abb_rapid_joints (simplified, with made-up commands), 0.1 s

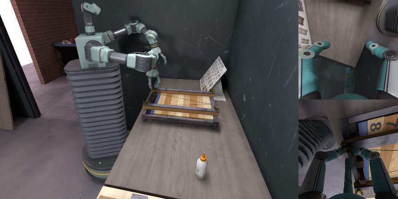R joints 85 42 -95 116 -129 101 -70, 439 -183 134, 0 1 -100, 39 -92 0, 24, tips 0 -20 147, 17 10 146, -18 10 147. L joints 107 18 -109 97 -110 80 -108, 547 33 240, 23 -8 -97, -93 -31 -20, 100, tips 0 58 147, 51 -29 146, -50 -29 147. Torso joints 430. Base. Camera 186 -1344 663, 16 86 -48, 98 -20 -3
T_ROB_R: MoveAbsJ [84.5,42.5,-94.8,116.1,-129.0,100.8,-69.8], v10, fine, tool0;
T_ROB_R: g_MoveTo 24.1;
T_ROB_R: Set_thumb [0.0,-19.9,146.7];
T_ROB_R: Set_index [17.3,10.2,146.4];
T_ROB_R: Set_middle [-17.5,9.8,146.5];
T_ROB_L: MoveAbsJ [107.4,18.4,-108.6,96.7,-110.2,80.4,-108.0], v10, fine, tool0;
T_ROB_L: g_MoveTo 99.9;
T_ROB_L: Set_thumb [0.0,57.5,146.6];
T_ROB_L: Set_index [50.7,-29.2,146.5];
T_ROB_L: Set_middle [-50.0,-29.0,146.6];
Set_torso [430.2];
Set_base [0.0,0.0,0.0];

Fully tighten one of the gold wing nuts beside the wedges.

T_ROB_R: MoveAbsJ [82.5,42.4,-92.6,116.5,-130.9,102.8,-56.4], v100, fine, tool0;
T_ROB_R: g_MoveTo 24.2;
T_ROB_R: Set_thumb [0.0,-19.3,146.3];
T_ROB_R: Set_index [16.9,10.0,146.7];
T_ROB_R: Set_middle [-16.9,10.2,146.8];
T_ROB_L: g_MoveTo 100.1;
T_ROB_L: Set_thumb [0.0,57.7,146.2];
T_ROB_L: Set_index [50.9,-29.1,146.2];
T_ROB_L: Set_middle [-50.6,-29.1,146.5];
